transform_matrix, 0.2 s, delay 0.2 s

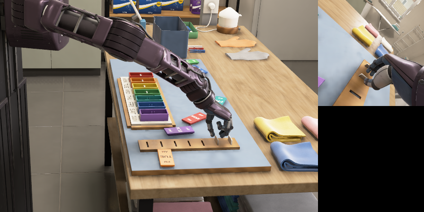R 612 -108 62, 0 0 -100, 97 25 0, 14, tips 13 26 104, 20 53 105, 5 53 105, -8 34 56, -18 33 50. Base. Camera 558 -1537 773, -8 91 -41, 99 11 5
matrix: -0.253 0.967 0.001 0.612 0.967 0.253 0.003 -0.108 0.003 0.002 -1.000 0.062; gripper: 0.014; thumb: 0.013 0.026 0.104; index: 0.020 0.053 0.105; middle: 0.005 0.053 0.105; ring: -0.008 0.034 0.056; little: -0.018 0.033 0.050
base: 0.000 0.000 0.000

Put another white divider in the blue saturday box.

matrix: -0.253 0.967 -0.001 0.613 0.967 0.253 0.007 -0.107 0.007 0.001 -1.000 0.046
